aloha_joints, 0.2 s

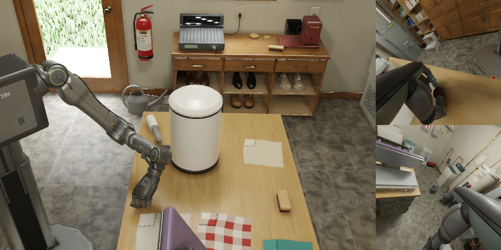R joints 67 58 85 54 -115 13, 689 -495 1487, 0 0 -100, 100 0 0, 114, tips 18 -13 147, 25 124 148, 5 125 149, -15 125 145, -33 123 122. L joints 13 31 93 -114 95 109, 526 358 915, -1 4 -100, -13 99 4, 13, tips 21 -34 128, 21 -78 129, 8 -52 82, -12 -48 73, -25 -48 66. Torso joints 908. Camera 1510 -324 2253, -57 55 -60, 69 72 1
[0.235, 0.538, 1.621, -1.995, 1.662, 1.909, 0.12, 0.021, -0.034, 0.128, 0.021, -0.078, 0.129, 0.008, -0.052, 0.082, -0.012, -0.048, 0.073, -0.025, -0.048, 0.066, 1.168, 1.011, 1.485, 0.946, -2.005, 0.234, 1.00, 0.018, -0.013, 0.147, 0.025, 0.124, 0.148, 0.005, 0.125, 0.149, -0.015, 0.125, 0.145, -0.033, 0.123, 0.122, 0.908]

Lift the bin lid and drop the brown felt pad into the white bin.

[0.245, 0.559, 1.662, -1.969, 1.684, 1.955, 0.00, 0.021, -0.038, 0.126, 0.022, -0.072, 0.128, 0.008, -0.053, 0.079, -0.012, -0.049, 0.072, -0.025, -0.049, 0.064, 1.167, 1.012, 1.486, 0.947, -2.005, 0.234, 1.00, 0.018, -0.013, 0.147, 0.025, 0.124, 0.148, 0.005, 0.125, 0.149, -0.015, 0.125, 0.145, -0.033, 0.123, 0.122, 0.908]
